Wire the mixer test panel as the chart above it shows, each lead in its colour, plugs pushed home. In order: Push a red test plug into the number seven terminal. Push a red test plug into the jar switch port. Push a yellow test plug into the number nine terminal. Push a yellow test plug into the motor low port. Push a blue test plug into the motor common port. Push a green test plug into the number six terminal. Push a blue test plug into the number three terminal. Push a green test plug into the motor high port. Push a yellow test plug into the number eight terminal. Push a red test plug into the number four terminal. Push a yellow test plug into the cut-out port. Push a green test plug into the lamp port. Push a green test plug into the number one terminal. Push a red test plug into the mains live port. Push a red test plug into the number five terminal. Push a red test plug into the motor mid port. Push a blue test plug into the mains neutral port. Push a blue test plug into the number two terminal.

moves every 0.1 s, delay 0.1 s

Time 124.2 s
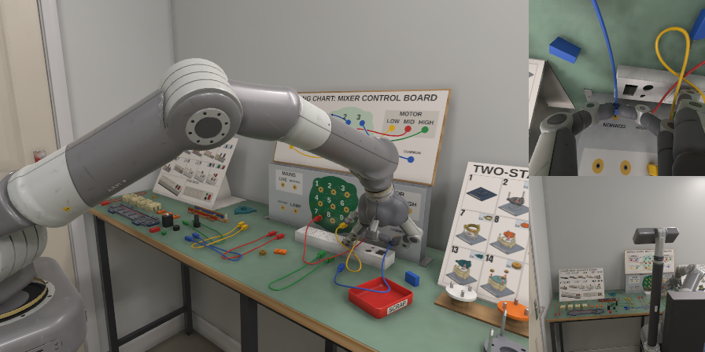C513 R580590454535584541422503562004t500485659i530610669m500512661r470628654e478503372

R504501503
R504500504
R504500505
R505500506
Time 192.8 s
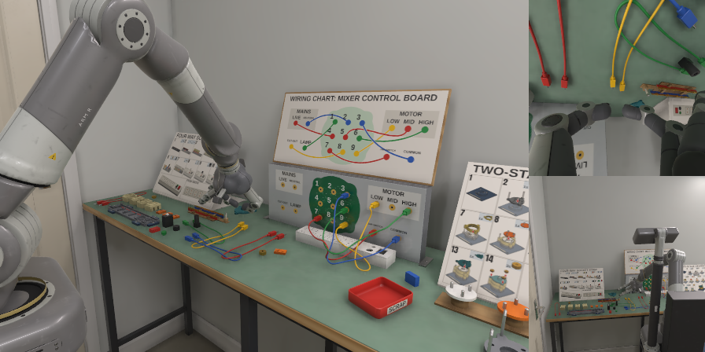C513 R480590509512583555411484543016t500479658i530624657m500518661r470625657e443473398

R500514499
hold
R500500499
hold
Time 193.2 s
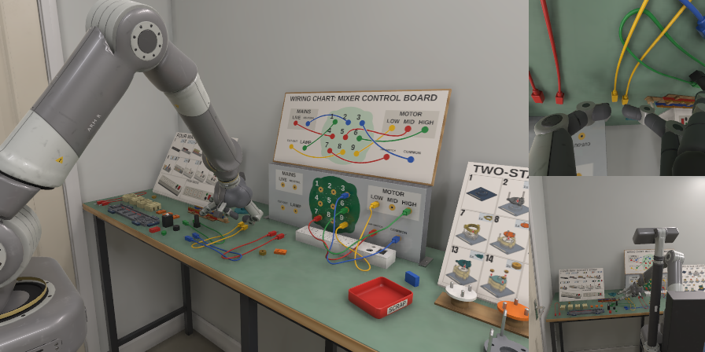C513 R480594509512583555411485543016t500479658i530624657m500518661r470625657e444475400

R500501500
R500506501501501502500
R500512503502501504500
R502516504502501504500
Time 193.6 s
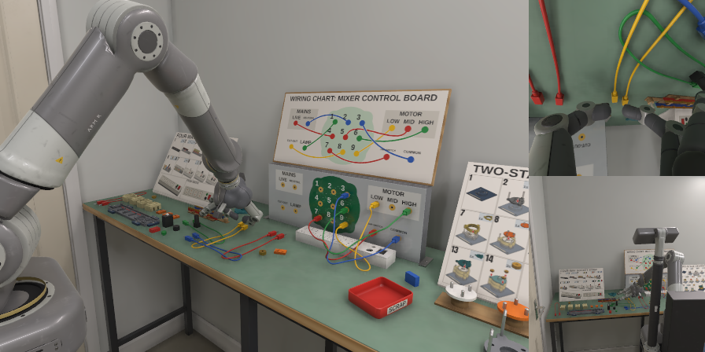C513 R480596510511583555412482543016t500479658i530624657m500518661r470625657e447477400

R502515504
R501512505
R502508505
R502504502
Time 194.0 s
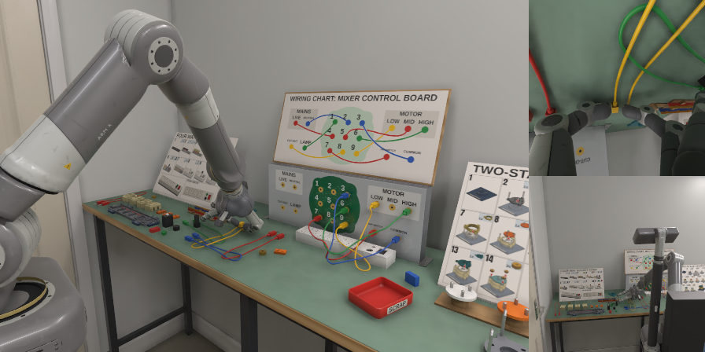C513 R481602512509582556412479544016t500479658i530624657m500518661r470625657e451480402

hold
hold
Rt500500501
Rt500504501m500495500
Rm500494499
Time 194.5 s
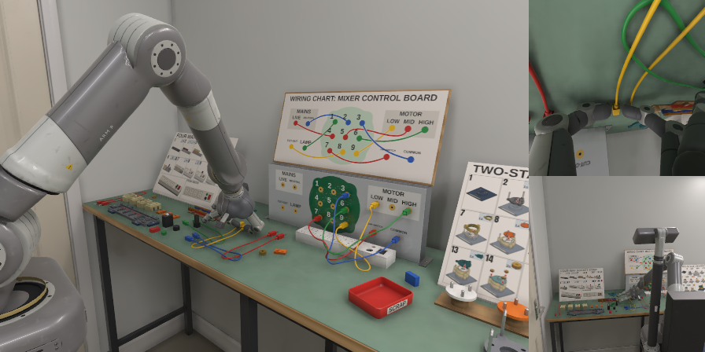C513 R481602512509582556412480544015t500479658i530624657m500518661r470625657e451480403

R500500501500500501500t500505500
Rt500504500m500494500
Rt500504500m500495500
Rt500501499m500497498r500499501
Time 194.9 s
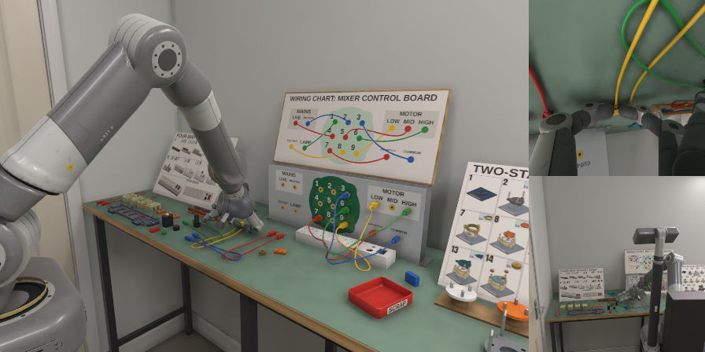C513 R481602512508582556413479544005t500484659i530624657m500512661r470625657e451481402

Rt500506495i500496504m500489492r500494505
Rt500511492i500493506m500481487r500493506
Rt500513491i500493506m500479486r500492506
Rt500514491i500492506m500478486r500492506
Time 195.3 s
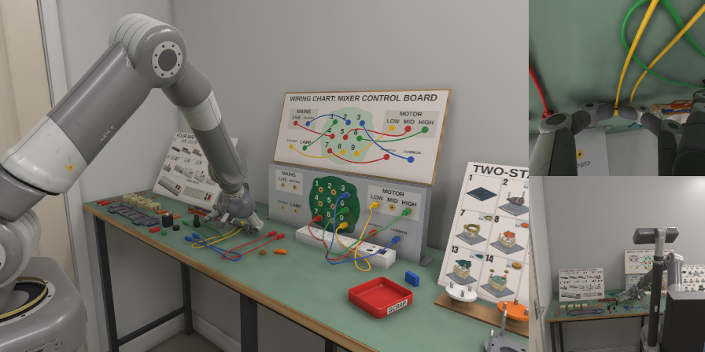C513 R481602512508582556413479544005t500484658i530620661m500512660r470619661e451481402

Ri500492506r500492506
Ri500492506r500492505
Ri500492505r500492505
R500497499i500492505r500492505
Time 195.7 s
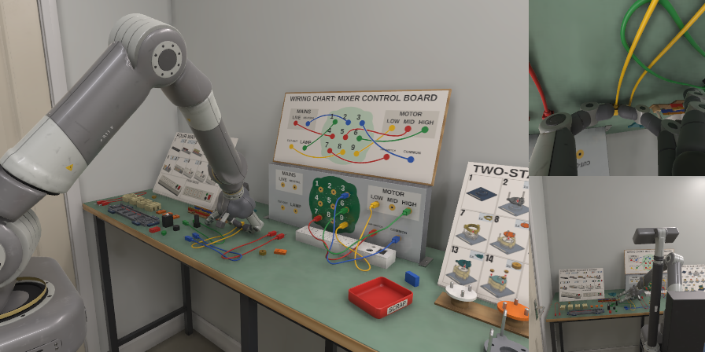C513 R481602512508582556413479544005t500484658i530611668m500512660r470609668e451481402

R500492499500501500500r500492505
R502484499i500494503r500492505
R502478498500502500500r500493504
R503472495500504500500i500495502
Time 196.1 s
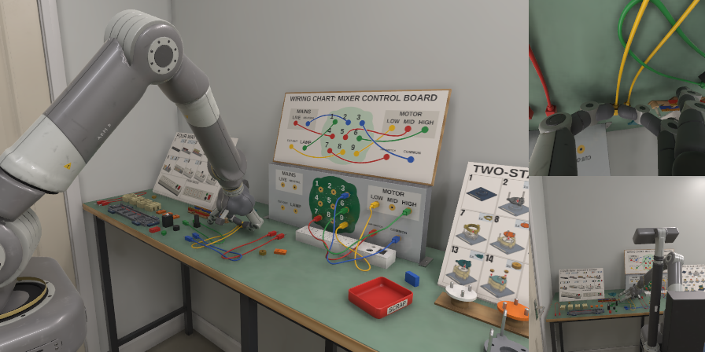C513 R482596512510582556414479546005t500484658i530601673m500511660r470599675e448478400

R501467493500505500500i500495502r500498501
R498462489500506500500i500495502
R494459485500506500500
R490458482500506500500
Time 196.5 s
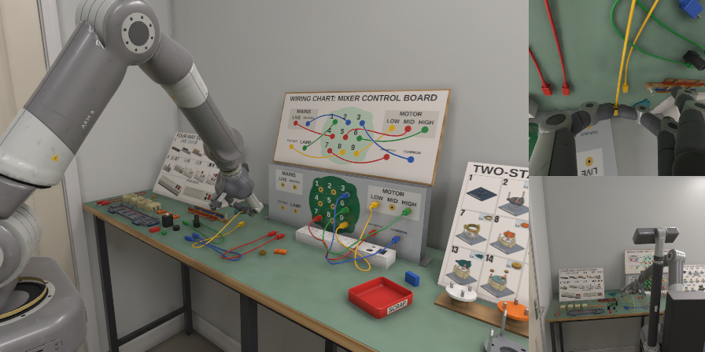C513 R482582508514582556417479552004t500484658i530596675m500511660r470597676e436468393

R488459482500506500500
R487460481499506500500
R487460482499505500500
R487460482500504501500
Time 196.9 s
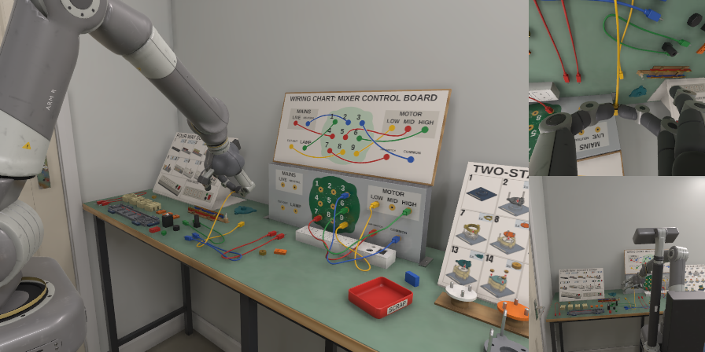C513 R476563499520582554422479560004t500484658i530596676m500511660r470597676e418460385

R488462483500504501500
R488467485499504500500
R489471488499503500500
R492477490500503501500
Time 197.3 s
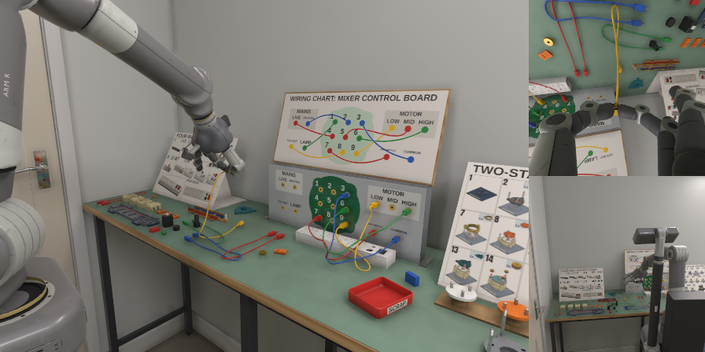C513 R470546491523582553427479565004t500484658i530595676m500511660r470597676e399457380

R495483492
R498491496499501500500
hold
R500500500
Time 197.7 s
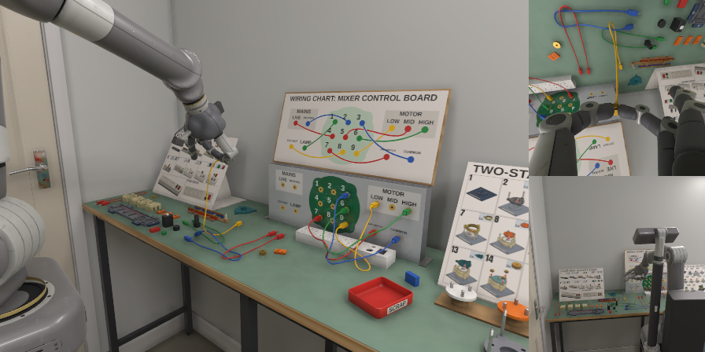C513 R469541489524582552428479566004t500484658i530595676m500511660r470597676e394457379

hold
hold
Rt500515490i500508496m500479487r500509495
Ri500513493r500513492
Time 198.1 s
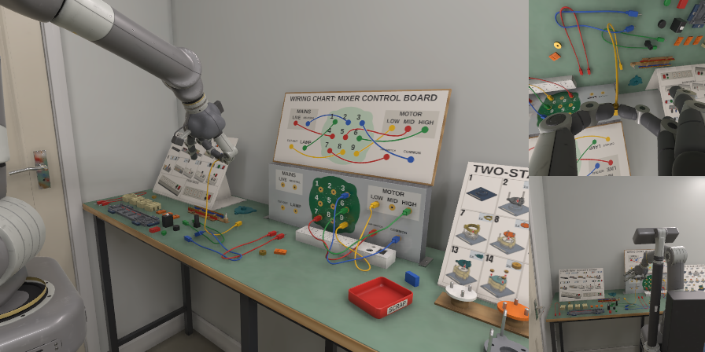C513 R469541489524582552428479566004t500484658i530596676m500511660r470597676e394457379

Ri500513493r500513492
Ri500513492r500513491
Ri500513491r500512491
Ri500512491r500512491
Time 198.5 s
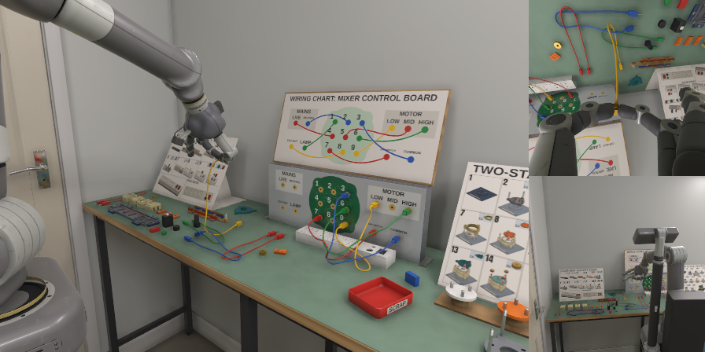C513 R469541489524582552428479566004t500484658i530612667m500511660r470613666e394457379

Ri500511491r500509492
Ri500508494r500507494
hold
hold
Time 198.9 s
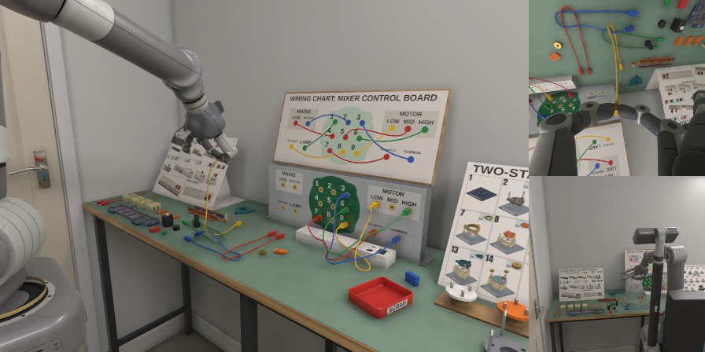C513 R469541489524582552428479566004t500484658i530625657m500511660r470625656e394457379

R500490499500500501500
R499479497499500501500
R498473497498499501500
R498471497498499502500
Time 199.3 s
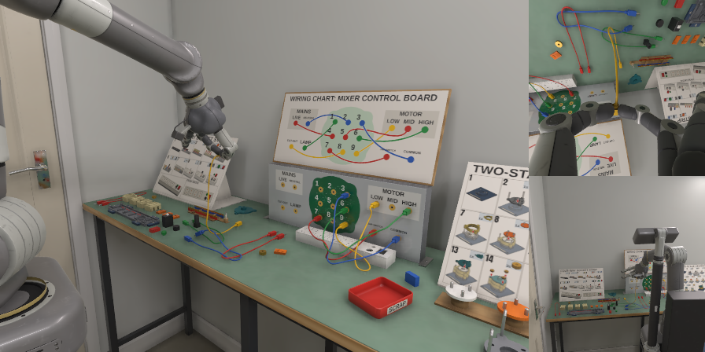C513 R469535488523583551428479566004t500484658i530626656m500511660r470626655e391457378

R499470497498500502500
R499470496498500502500
R499470497498499502500
R499471497498499502500
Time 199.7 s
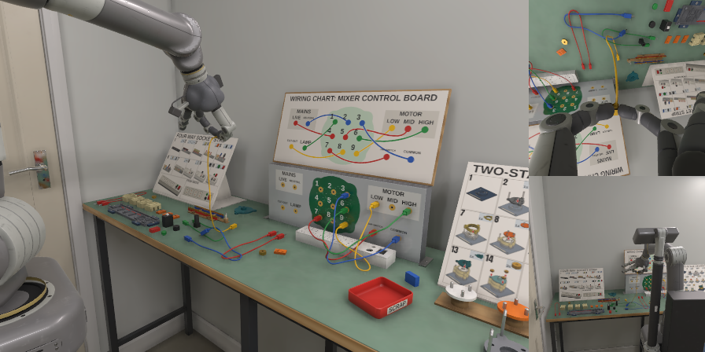C513 R468522487521585549428479566004t500484658i530626656m500511660r470626655e390457378

R499474497498499502500
R499479498
R500488499499500501500
hold
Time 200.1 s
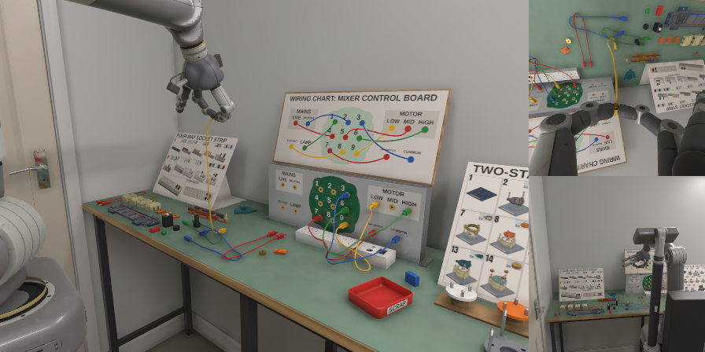C513 R468511486519586547428479566004t500484658i530626656m500511660r470626655e391457378

hold
hold
hold
R501494505
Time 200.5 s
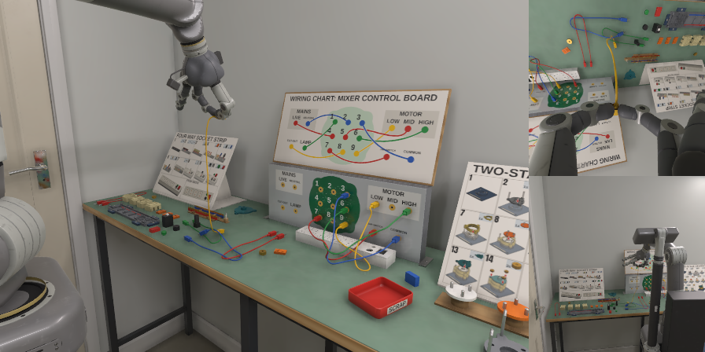C513 R468511486518586547428479566004t500484658i530626656m500511660r470626655e391457378

R502488510499500501500
R502485512
R502485512499499501500
R502484511499499502500
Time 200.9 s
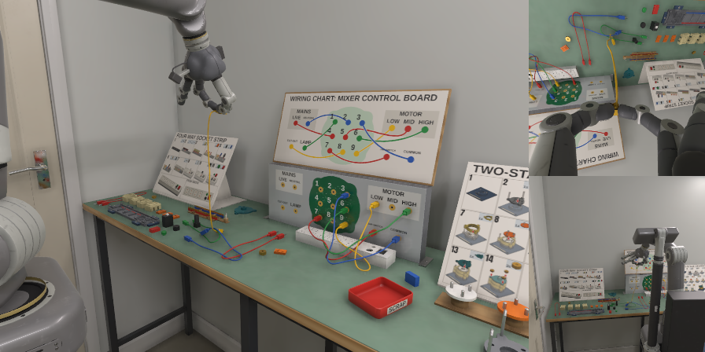C513 R468506490517587546428479566004t500484658i530626656m500511660r470626655e399457380

R503484511499500502500
R503484511499500501500
R503483510499499501500
R503483510499499501500
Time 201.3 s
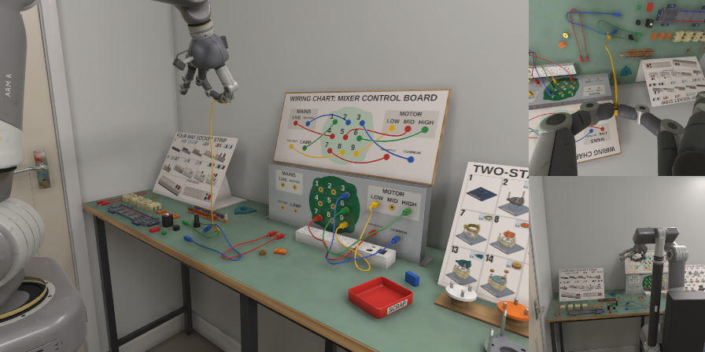C513 R469499495515588544428479566004t500484658i530626656m500511660r470626655e408458383

R504483510498500501500
R502483509498500502500
R503483508
R504484507499499501500
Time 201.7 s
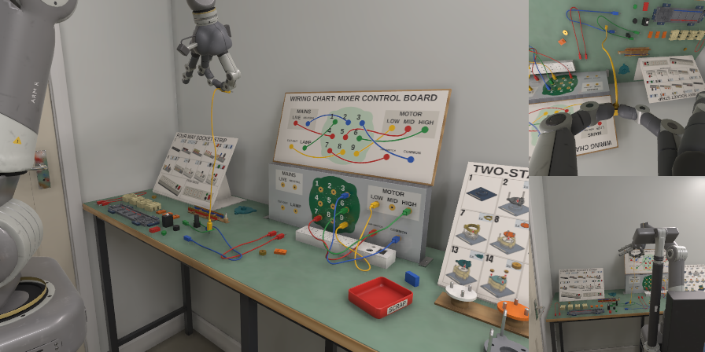C513 R470491499513590542428479566004t500484658i530626656m500512660r470626655e418460388

R503485506499499501500
R502492504499500501500
hold
R500499500
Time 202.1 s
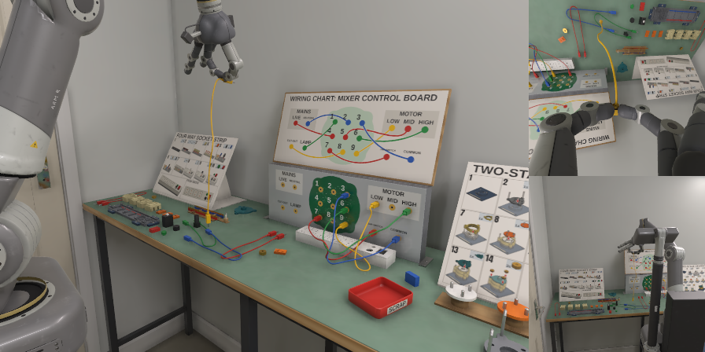C513 R472487501511591541428479566004t500484658i530626656m500512660r470626655e422463392

hold
hold
hold
hold
